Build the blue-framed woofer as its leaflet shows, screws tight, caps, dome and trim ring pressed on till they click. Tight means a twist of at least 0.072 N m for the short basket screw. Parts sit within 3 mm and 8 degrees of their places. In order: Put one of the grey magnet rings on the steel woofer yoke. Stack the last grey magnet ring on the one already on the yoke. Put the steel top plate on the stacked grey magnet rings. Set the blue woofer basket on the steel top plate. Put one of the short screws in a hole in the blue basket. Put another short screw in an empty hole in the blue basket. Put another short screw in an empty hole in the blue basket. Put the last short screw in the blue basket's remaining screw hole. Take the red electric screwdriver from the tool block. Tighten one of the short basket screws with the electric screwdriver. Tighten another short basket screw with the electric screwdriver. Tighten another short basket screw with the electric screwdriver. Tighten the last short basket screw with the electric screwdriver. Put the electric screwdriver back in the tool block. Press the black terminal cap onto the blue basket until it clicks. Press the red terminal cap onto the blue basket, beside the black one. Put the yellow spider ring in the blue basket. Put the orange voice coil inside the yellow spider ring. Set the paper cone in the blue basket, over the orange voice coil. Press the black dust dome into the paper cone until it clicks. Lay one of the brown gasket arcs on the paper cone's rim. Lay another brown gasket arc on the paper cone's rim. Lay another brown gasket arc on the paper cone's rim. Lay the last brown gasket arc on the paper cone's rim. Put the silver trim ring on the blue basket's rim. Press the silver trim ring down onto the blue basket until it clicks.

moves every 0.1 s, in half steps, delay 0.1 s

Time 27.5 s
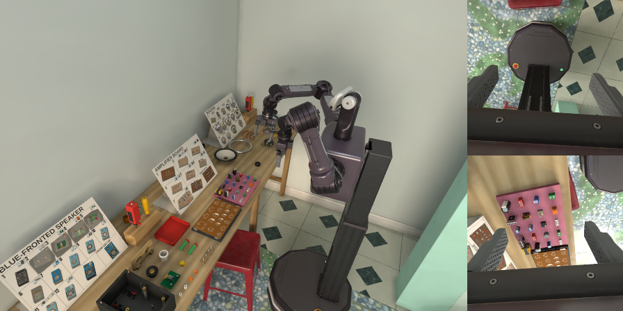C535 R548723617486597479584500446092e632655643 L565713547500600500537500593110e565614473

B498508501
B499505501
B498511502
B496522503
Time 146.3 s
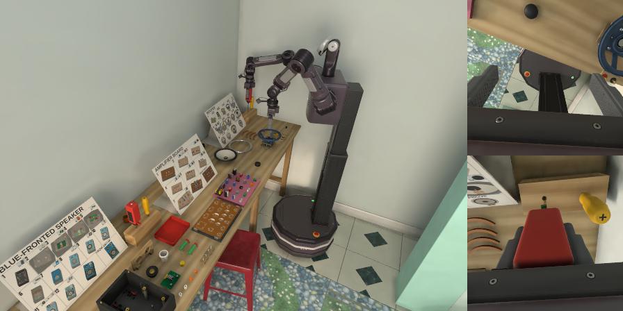C535 R536736807500600500544500590042e604648779 L563718655500600500516500599110e586601597

R502508496501500502500
R502522496
R503526495
R502526496
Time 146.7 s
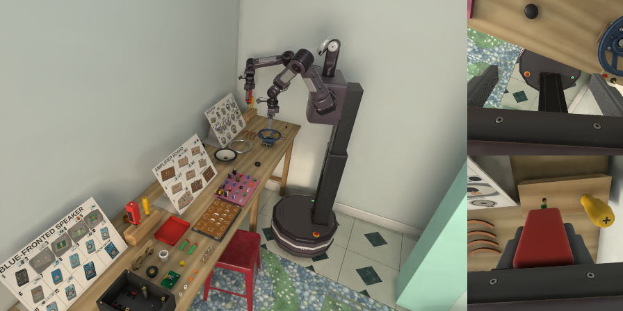C535 R536740807500600500544500590042e604649780 L563718655500600500515500599110e586601597

R502544496
R503564497e485548497
R505558496e486548496
R503540497e486536493
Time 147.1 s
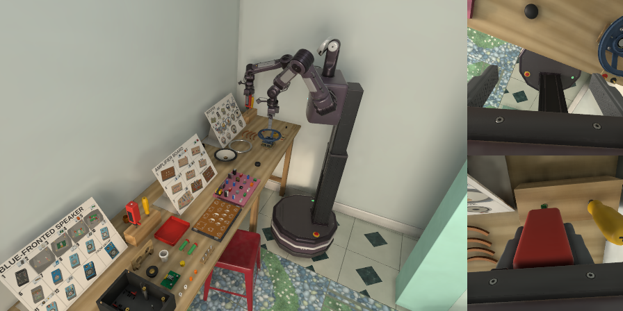C535 R536752807500600500544500590042e602655779 L563718655500600500516500599110e586601597

R503516497
hold
hold
hold
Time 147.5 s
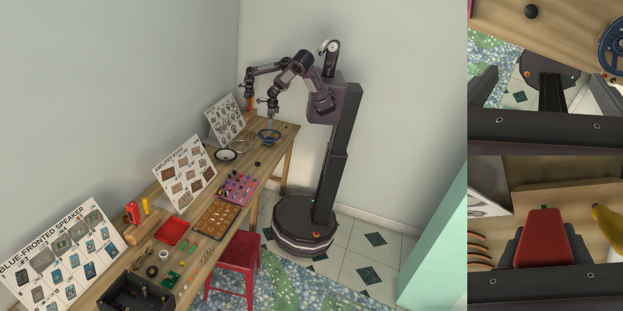C535 R536756807500600500544500590042e601659779 L563718655500600500516500599110e586601596

R503498497500500500518
hold
hold
hold
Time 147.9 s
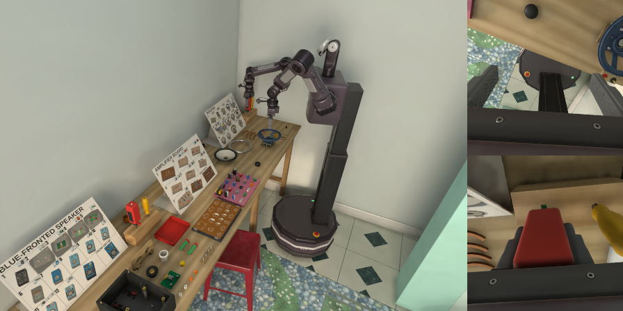C535 R536756807500600500544500590049e601660779 L563718655500600500516500599110e586601597

hold
hold
R503496497
R503484497
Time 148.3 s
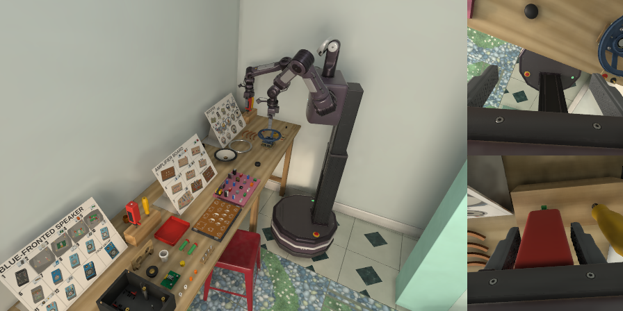C535 R536756807500600500544500590060e601660779 L563718655500600500516500599110e586602597

R505470496501500502500
R502462496501500507500
R500458497502500512500
R500438497500498513500
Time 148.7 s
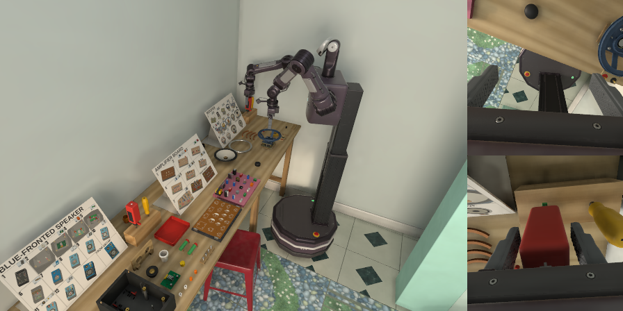C535 R535750807496600501544501590060e604657781 L563718655500600500516500599110e586602597

R502416496502496512500
R502400490502494509500
R503396482502492506500
R502402462501492504500
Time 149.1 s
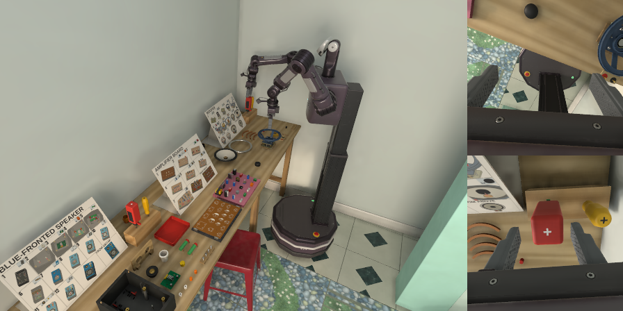C535 R535731806488599502540503591060e614650786 L563718655500600500516500599110e586602597

R502416439500492503500
R502448415500494500500e506468495
R504484401502494499500e501476494
R503524404500492497500e492498496
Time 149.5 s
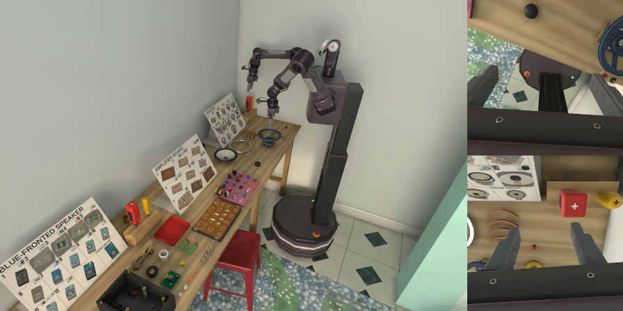C535 R535716791486599502535503594060e619643787 L563718655500600500516500599110e586601597

R505558418499492496500e481514495
R504584445499492496500e475522495
R506598469501494494500
R506604485499494493500
